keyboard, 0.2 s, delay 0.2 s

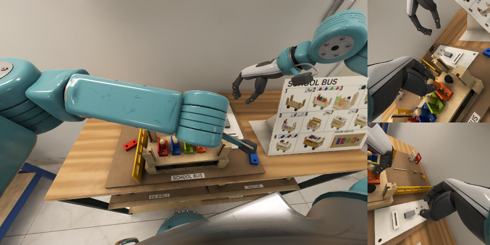R 206 269 338, 0 100 1, -67 0 74, 23, tips 15 28 125, 24 66 125, 6 66 125. L 61 322 224, 0 100 5, -20 4 -98, 7, tips 16 -35 124, 24 -57 126, 6 -56 125. Base. Head -16 50. Camera 484, 0 77 64, 100 0 0

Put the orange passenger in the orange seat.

L> a1 f8 i1 j1 x7
